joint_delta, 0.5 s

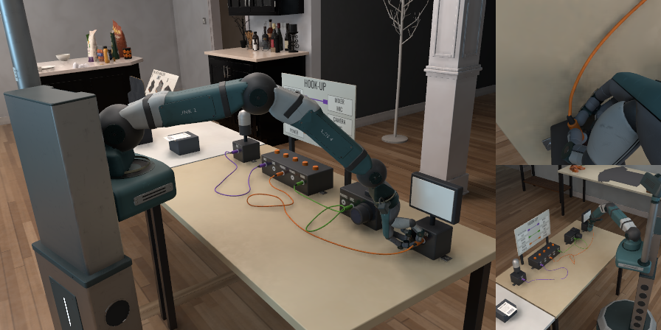R joints 46 73 61 17 -145, 553 -556 41, 32 -82 -47, 12 53 -84, 1, tips 18 34 106, 19 56 109, 7 44 65. Torso joints 695. Base. Camera -491 -945 672, 68 65 -35, 67 -74 -6

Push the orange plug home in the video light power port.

R496507482511503499t502516491i503483489m500501498 B500500500
